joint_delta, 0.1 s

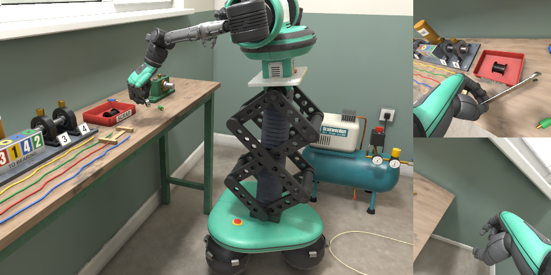R joints 129 103 -117 138 -122 69 -130, 418 -348 966, 6 -1 -100, 98 -17 6, 17, tips 15 24 125, 15 69 125, 6 44 75, -10 40 66, -21 39 60. L joints 86 108 -92 134 -120 62 -95, 371 395 884, 1 -30 -96, -69 -69 21, 0, tips 15 -40 124, 23 -55 126, 7 -54 124, -10 -43 56, -22 -42 51. Torso joints 231. Base. Camera -233 1350 1227, 33 -85 -40, -93 -36 1

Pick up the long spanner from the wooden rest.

R500500500500500500500499t500500499i500500500m500500500r500500500l500500500 L481540485507408420463500t502476489i497516493m499509496r500500500l500500500 B500500500
